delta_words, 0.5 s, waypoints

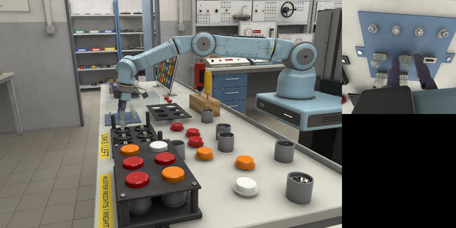R -221 300 1079, -18 98 -10, -50 -1 86, 27. Base. Camera 335, -1 28 96, 100 3 0

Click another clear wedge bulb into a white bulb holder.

R right 0 close 17 B500500500
